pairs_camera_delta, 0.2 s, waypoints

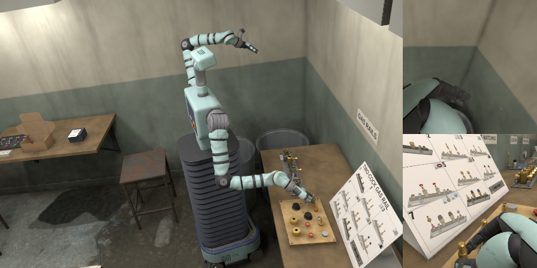R 581 331 1668, 84 34 42, 22 49 -84, 0, tips 13 31 104, 13 51 105, 5 37 60. L 349 -535 2050, 83 54 -10, -25 21 -94, 81, tips 13 10 103, 18 -89 104, 3 -89 105. Base. Camera 1287, -16 -83 -53

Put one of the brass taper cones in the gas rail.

R: position x=+0 y=-5 z=-4 grip=-1 thumb thumb_x=+1 thumb_y=+10 thumb_z=-3 index index_x=+2 index_y=-9 index_z=-3 middle middle_x=+0 middle_y=+0 middle_z=-3 | base forward=+0 left=+0 turn_left=+0.0
